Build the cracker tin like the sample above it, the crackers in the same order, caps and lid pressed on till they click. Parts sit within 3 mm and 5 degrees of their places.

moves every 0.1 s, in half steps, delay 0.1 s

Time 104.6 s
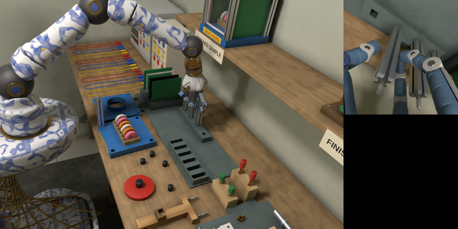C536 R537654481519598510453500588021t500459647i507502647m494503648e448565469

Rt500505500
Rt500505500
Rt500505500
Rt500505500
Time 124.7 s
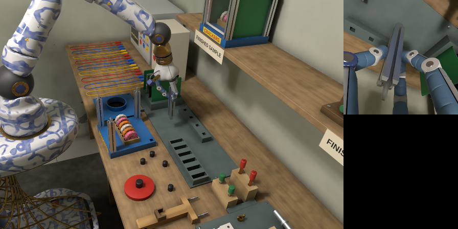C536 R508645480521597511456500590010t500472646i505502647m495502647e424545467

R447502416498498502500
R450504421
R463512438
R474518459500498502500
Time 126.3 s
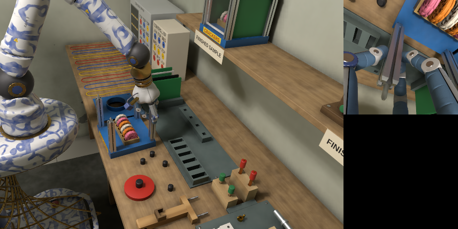C536 R493653456518598511455498589010t500472646i505502647m495502647e420540455

R498512500
R500504500
hold
hold
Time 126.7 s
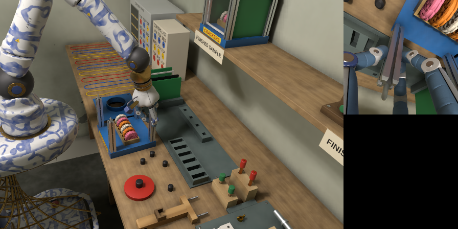C536 R493656456518598511455498589010t500472646i505502647m495502647e421541455

Rt500499499i488495492m512494492
Rt500484501i500502499m499501499
Rt500483501
Rt500482501i499502499
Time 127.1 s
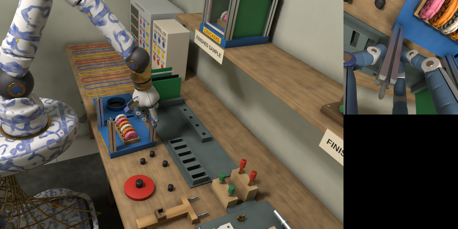C536 R493656456518598511455498589014t500466646i506501647m494501647e421541455

Rt500489500
Rt500497500
hold
Rt500502500
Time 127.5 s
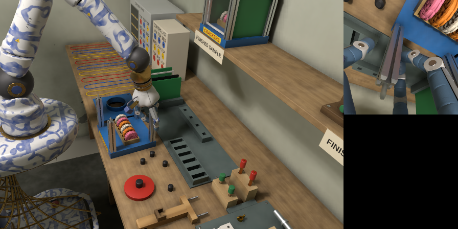C536 R493656456518598511455498589027t500450647i507503646m493503646e421541455

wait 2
R500480502t500515500i523514500m478514500
R497460503t500514500i524515500m476515500
R497440503
R502426502500502500500m490506500
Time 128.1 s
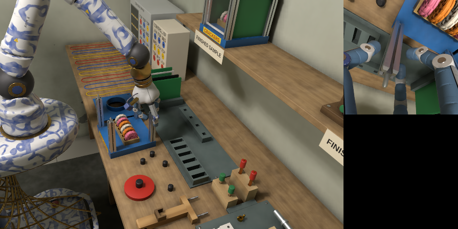C536 R493651456518598511455498589041t500462647i521512647m479512647e418539455

R504420511502510502500
R505426524503522505500
R509454543505540507500e492500519
R513482560506556511500
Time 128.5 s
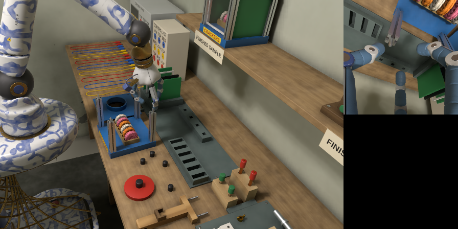C536 R493635459518598511463496593054t500465647i530518646m469517647e410536452

R516498573507566514500
R516504575508570512500
R514506575506572511500
R516506575506572511500
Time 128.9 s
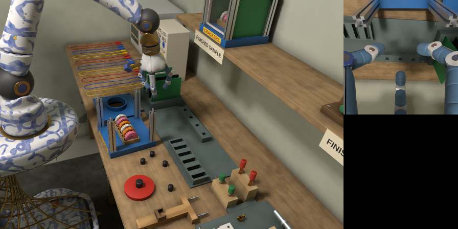C536 R497633474513599508510490599054t500465647i530518646m469517647e414539462

R518506578504574509500e520534568
R516506577504574509500e517538569
R515506579504574509500
R516506577502574509500
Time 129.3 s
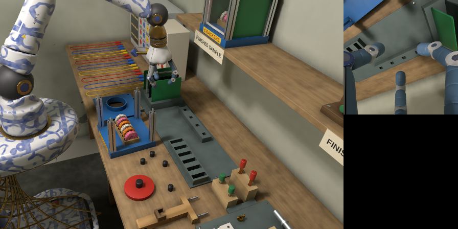C536 R500634490509600505562491578054t500465647i531518646m469517647e418546476

R516506575500574508500
R516506575501574506500
R515508571501570506500
R513508569499566506500
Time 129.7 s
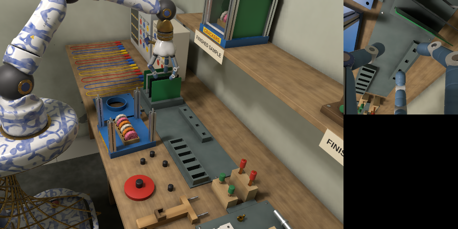C536 R503635508504600501595496532054t500465647i531518646m469517647e423557489

R511516554499552504500
R508522537500536502500
R504514517502520500500
hold
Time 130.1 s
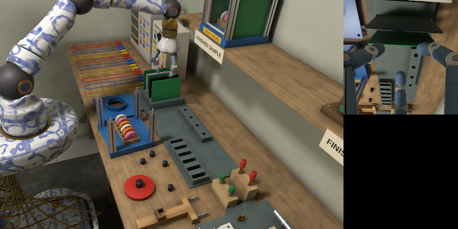C536 R506639520500600499600500492054t500465647i531518646m469517647e429568496

hold
R500500500
hold
R500508500t500505500i496498500m505498500e498508508
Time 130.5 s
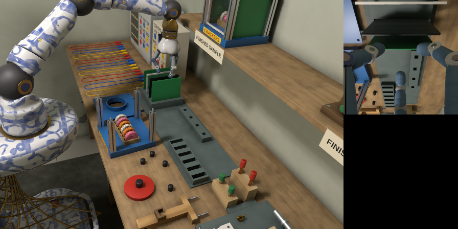C536 R506640520500600500599500489054t500465647i531518646m469517647e429568496

R499522504
R499532506t500505500i496498500m504498500
R502536502t500505500i496498500m504497500
R502534498t500505500i496498500m504497500
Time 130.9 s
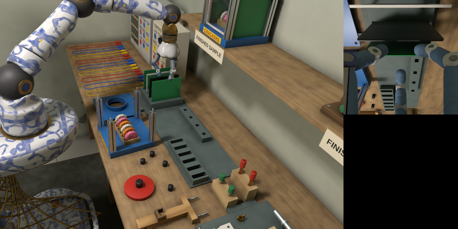C536 R506645521500600500599500490045t500470647i527516646m474515647e429570498

R503528495t500505500i496498500m504497500
R501516494t500505500i496498500m505498500
R501506496t500505500i496497500m505498500
Rt500505500i496497500m505498500
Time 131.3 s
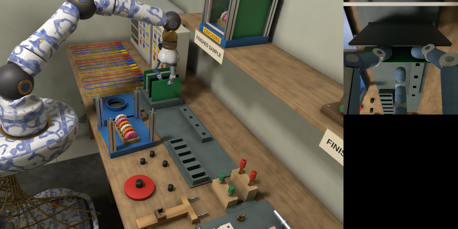C536 R506650520500600500599500490033t500477647i522513646m479512647e430572498

Rt500505500i496497500m504497500
Rt500505500i496498500m504497500
Rt500505500i496498500m504497500
Rt500505500i496498500m505497500
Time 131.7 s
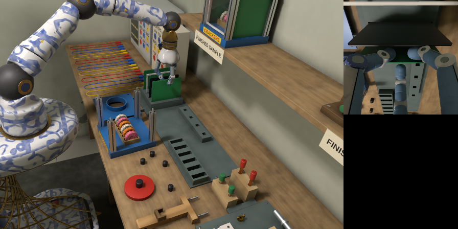C536 R506650520500600500599500490021t500483647i518510646m484509647e430572498

Rt500505500i496498500m505497500
Rt500505500i496498500m505497500
Rt500505500i496497500m505497500
Rt500505500i496497500m505497500
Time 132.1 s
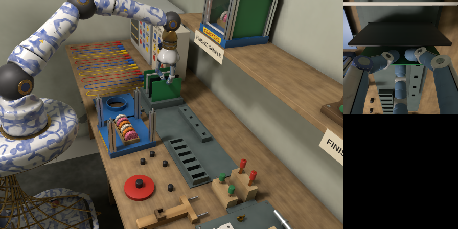C536 R506650520500600500599500490010t500489647i513508647m489506647e430572498

Rt500500499i496497500m501500499
Rt500500499i495498500
Ri495498500
Ri495497500
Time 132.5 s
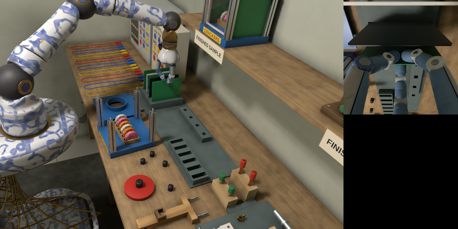C536 R506650520500600500599500490005t500490647i509505647m489506647e430572498

Rt500504498i494497497m506496497
Rt500513493i484491488m518489489
R500490500t500521487i474486478m528484479
R500470500t500523485i472485474m530483475
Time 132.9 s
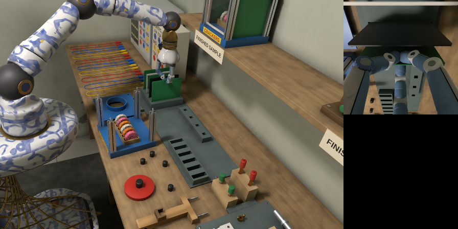C536 R506650520500600500599500490000t500492645i505502646m491505646e430572498

R500456500i472485475
R498454498
R500456490
R501460476
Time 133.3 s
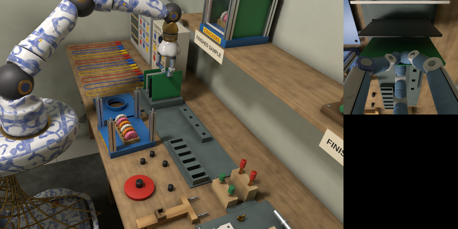C536 R506641520500600500599500490000t500494645i505502645m491505646e429569496

R500468453
R496480425e486468480
R489484410
R482480406
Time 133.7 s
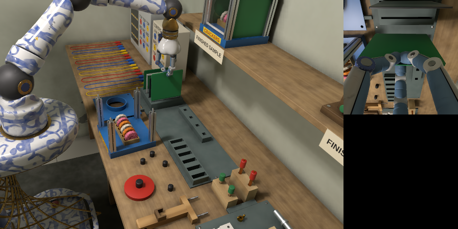C536 R506635507500600501599500490000t500494645i505502645m491505646e427563492

R472472406498498502500
R465464408
R462458414498498500500
R459456417
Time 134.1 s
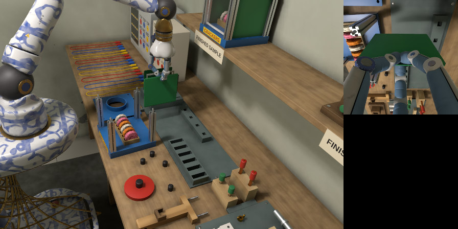C536 R499629487500600500600500491000t500494645i505502645m491505646e421552484

R458454415
R458454415496498501500e458462450
R458454415e458466448
R457454417
